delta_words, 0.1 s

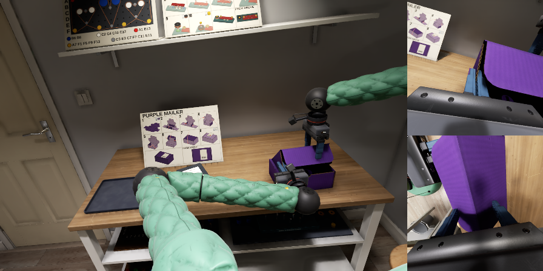R 378 507 775, 0 100 -1, -7 1 100, 76. L 252 559 767, -8 1 100, 100 -3 8, 2. Base. Camera 675, -5 45 89, 99 11 0

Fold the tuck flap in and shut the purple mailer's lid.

R down 12 away 6 tipaway 0 L away 1 tipaway 0 close 2 B500500500
